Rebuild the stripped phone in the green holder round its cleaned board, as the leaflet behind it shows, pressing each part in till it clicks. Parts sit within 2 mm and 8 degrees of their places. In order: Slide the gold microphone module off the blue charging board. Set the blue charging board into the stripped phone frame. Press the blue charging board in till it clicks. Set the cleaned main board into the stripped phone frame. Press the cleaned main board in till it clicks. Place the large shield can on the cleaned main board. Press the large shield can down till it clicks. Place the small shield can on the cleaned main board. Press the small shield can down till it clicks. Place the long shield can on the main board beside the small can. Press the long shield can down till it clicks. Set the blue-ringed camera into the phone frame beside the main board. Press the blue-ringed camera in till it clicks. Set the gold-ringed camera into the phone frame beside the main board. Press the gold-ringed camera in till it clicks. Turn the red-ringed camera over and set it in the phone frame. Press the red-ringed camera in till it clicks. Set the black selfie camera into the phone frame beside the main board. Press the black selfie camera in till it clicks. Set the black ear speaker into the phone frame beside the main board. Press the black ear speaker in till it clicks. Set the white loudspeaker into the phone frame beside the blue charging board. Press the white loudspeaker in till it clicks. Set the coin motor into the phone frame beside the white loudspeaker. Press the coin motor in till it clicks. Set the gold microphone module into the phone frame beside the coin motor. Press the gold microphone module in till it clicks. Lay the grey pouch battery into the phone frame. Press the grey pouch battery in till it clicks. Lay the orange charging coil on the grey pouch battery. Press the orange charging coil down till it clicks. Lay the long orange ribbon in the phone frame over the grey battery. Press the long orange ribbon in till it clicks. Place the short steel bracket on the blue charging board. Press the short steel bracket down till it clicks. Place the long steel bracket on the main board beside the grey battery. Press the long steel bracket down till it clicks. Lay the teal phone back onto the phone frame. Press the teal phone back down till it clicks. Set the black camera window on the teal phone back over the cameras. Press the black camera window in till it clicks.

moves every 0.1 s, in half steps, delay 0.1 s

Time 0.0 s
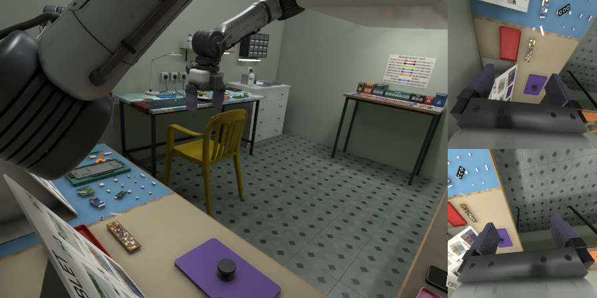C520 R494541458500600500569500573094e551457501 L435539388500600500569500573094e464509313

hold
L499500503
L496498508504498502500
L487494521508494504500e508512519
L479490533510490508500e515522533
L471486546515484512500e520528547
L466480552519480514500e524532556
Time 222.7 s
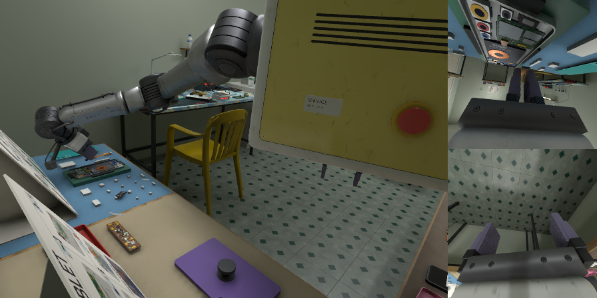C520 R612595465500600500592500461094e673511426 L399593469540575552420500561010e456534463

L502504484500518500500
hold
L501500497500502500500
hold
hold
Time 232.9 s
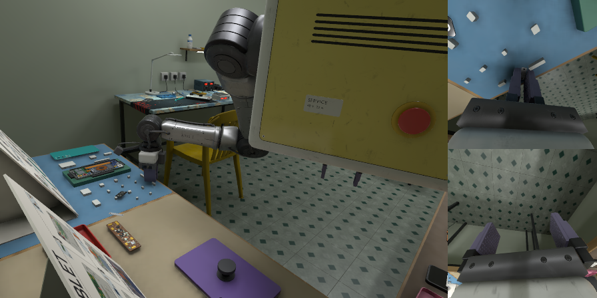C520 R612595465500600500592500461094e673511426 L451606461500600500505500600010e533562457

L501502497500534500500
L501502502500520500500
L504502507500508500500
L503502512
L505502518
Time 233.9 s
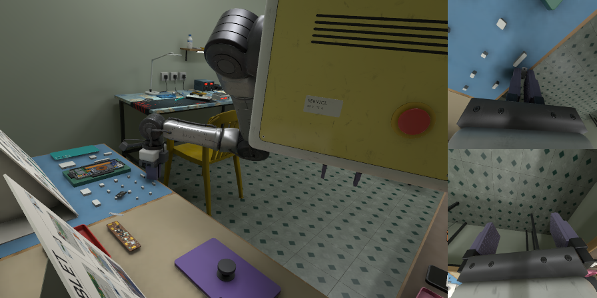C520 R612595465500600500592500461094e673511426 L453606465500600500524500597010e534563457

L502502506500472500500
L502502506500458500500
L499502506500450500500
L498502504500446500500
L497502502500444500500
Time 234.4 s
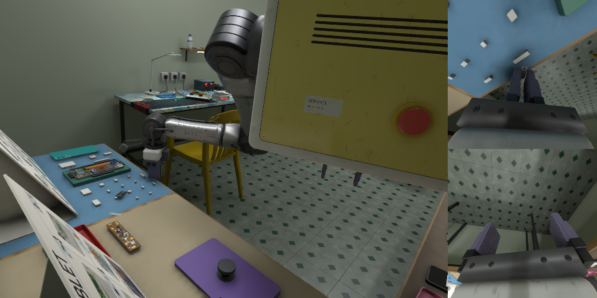C520 R612595465500600500592500461094e673511426 L453606467500600500492500600010e535557462

L496502501500444500500
L496502501500444500500
L496502501500444500500
L499502503500446500500
L499502503500454500500
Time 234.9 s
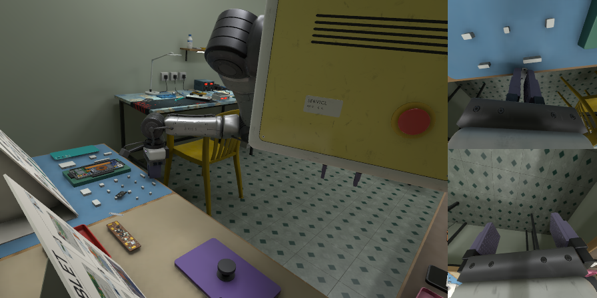C520 R612595465500600500592500461094e673511426 L452606467500600500445500583010e533550469

L501502504500464500500
L501502502500478500500
L500502500500492500505
hold
hold
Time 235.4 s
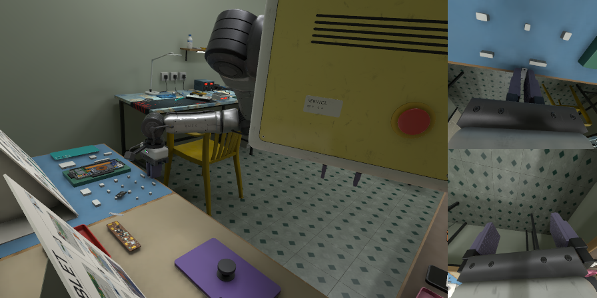C520 R612595465500600500592500461094e673511426 L452606468500600500427500569010e533547472

hold
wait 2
L502500499
L503498501
L507496507500502500500
L512496514500504500500
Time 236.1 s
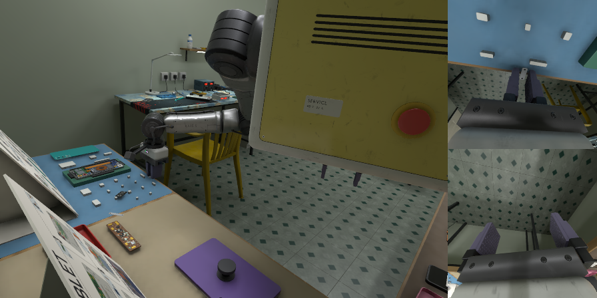C520 R612595465500600500592500461094e673511426 L453606468500600500428500569015e533547472

L514498517500504500500
L516498516500504500500
L510502510
L502506503
L499506498
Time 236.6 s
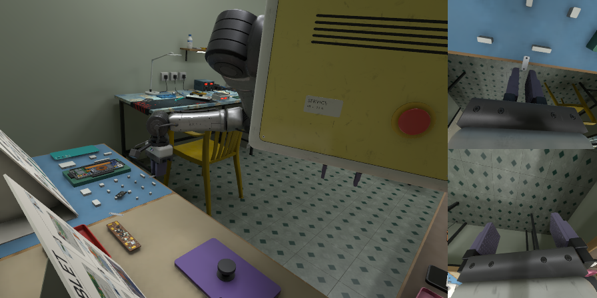C520 R612595465500600500592500461094e673511426 L456606472500600500430500571015e536546471

L499504498
hold
L501502502500500500493
L500500500
L500500500
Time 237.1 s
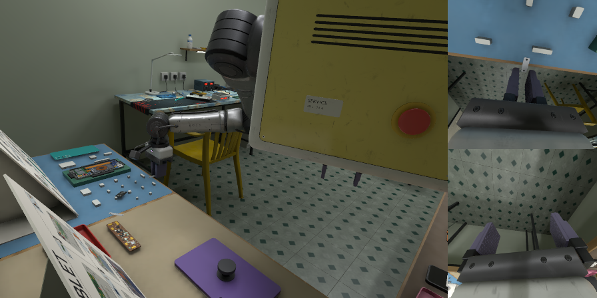C520 R612595465500600500592500461094e673511426 L456607471500600500430500571015e536546471

hold
hold
hold
L500500500500500500497
hold
hold
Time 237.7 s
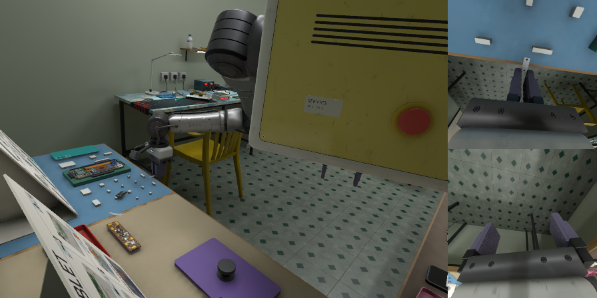C520 R612595465500600500592500461094e673511426 L456607471500600500430500571008e536546471

L500484500
L496466501500504500500
L478454503500524500500
L460456501500546500500
L447464500500558500500
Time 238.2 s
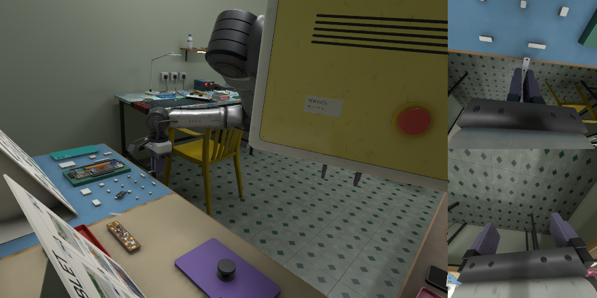C520 R612595465500600500592500461094e673511426 L453600472500600500438500579008e533546472

L443476502500562500500
L445486504500562500500
L445490504500562500500
L443494502500562500500
L443496502500564500500
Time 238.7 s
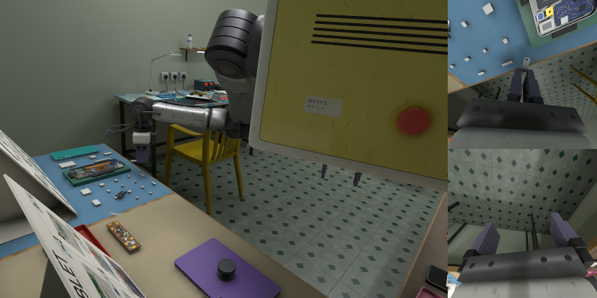C520 R612595465500600500592500461094e673511426 L438595472500600500490500599008e518553470

L443500502500564500500
L446502503502562499500
L443506502502562499500
L445508501500560500500
L452508501501552502500
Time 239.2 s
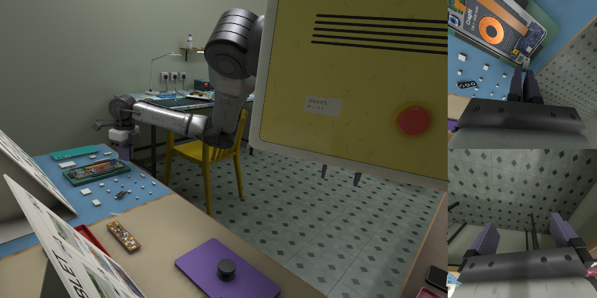C520 R612595465500600500592500461094e673511426 L424595473500600500546500589008e502560463

L465508502501542502500
L477506501500528500500
L486502500500516500500
L493500500
L498502501501502502500
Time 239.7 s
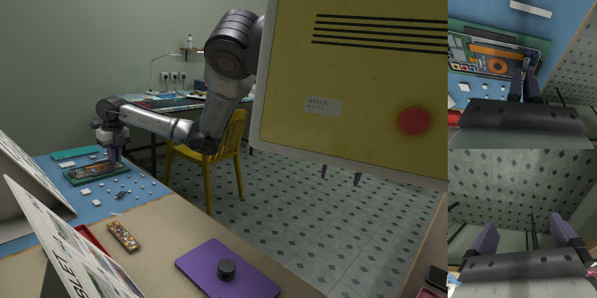C520 R612595465500600500592500461094e673511426 L416597473500600500569500572008e496563460

hold
hold
L500508500
L500516500
L500518500
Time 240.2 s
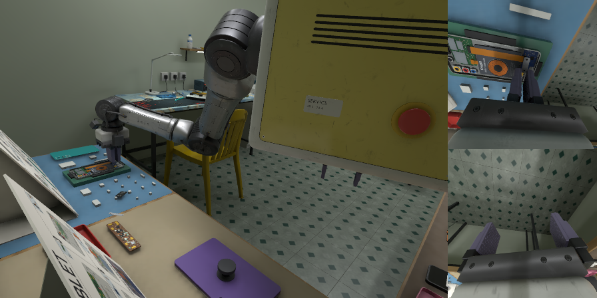C520 R612595465500600500592500461094e673511426 L416598473499600500569500572008e496563459

L500514500
L499510498
L499508498
L500506500
L500504500500500500503
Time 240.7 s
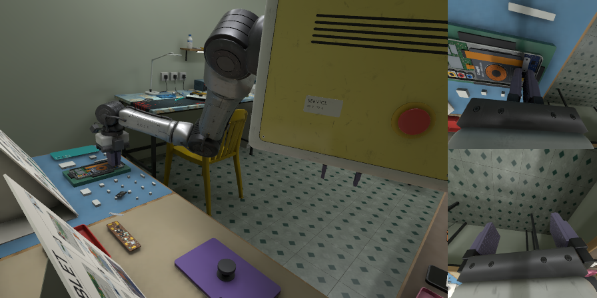C520 R612595465500600500592500461094e673511426 L416601473499600500569500572008e496564459

hold
L500500500
L500496500
L500492500
hold
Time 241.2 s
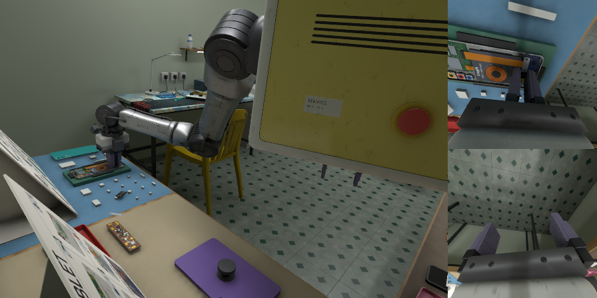C520 R612595465500600500592500461094e673511426 L416601473499600500569500572011e496564459

hold
hold
L486500515499500498489
L472500526
L477500523
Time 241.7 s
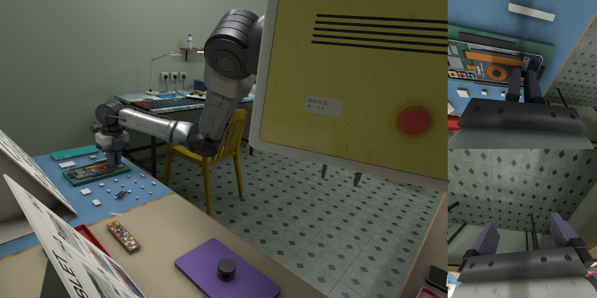C520 R612595465500600500592500461094e673511426 L414601475500600500569500572010e493562460

L491504508
L502510499
L502512499
L500514500
L502518499
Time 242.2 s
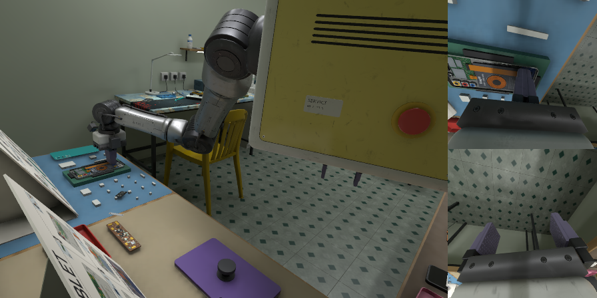C520 R612595465500600500592500461094e673511426 L412601477500600500569500572000e492562460

L502520499
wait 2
L502506499
L502496496500500500522
L507488486500498500500
L513482469500492500500
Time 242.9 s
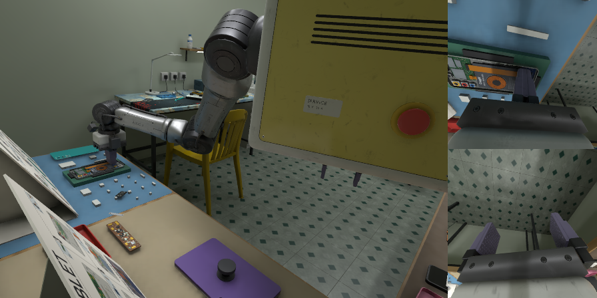C520 R612595465500600500592500461094e673511426 L412601476500600500569500572000e492562460

L523482445500484500500e529506500
L532482423500478500500
L539484411500476500500e543504502
L539488408500476500500e540482524
L540490410499474498500e534472535
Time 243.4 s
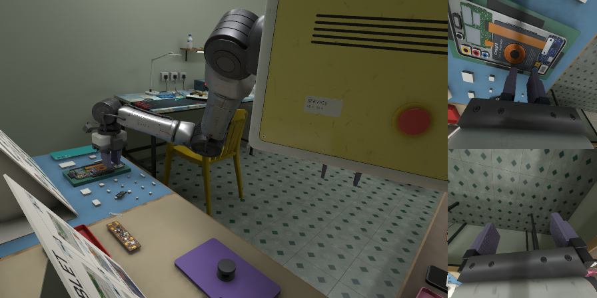C520 R612595465500600500592500461094e673511426 L420596459499600501556500583022e501562461

L540494410499474498500e524468535
L541498407499474498500e515482519
L540502405497474499500e513500501
L541508407497474499500
L539510408500476500500
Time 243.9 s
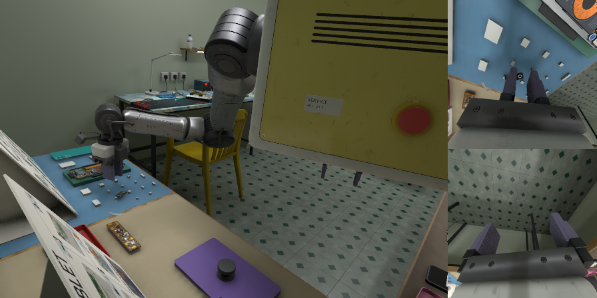C520 R612595465500600500592500461094e673511426 L430595435500600500535500594022e506560464

L539514408500476500500
L536516410499476498500
L533514424499478498500
L526512442500482500500
L515514465
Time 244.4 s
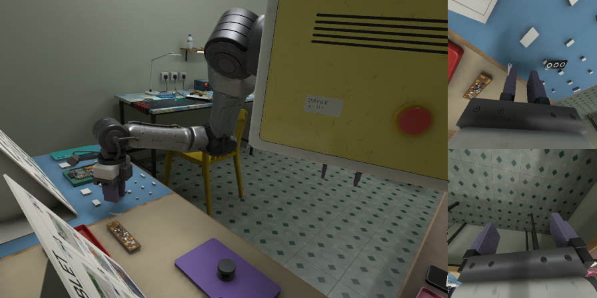C520 R612595465500600500592500461094e673511426 L440599413500600501515499599022e505564459

L506514484498496501500
L502510496
hold
L500500500
hold
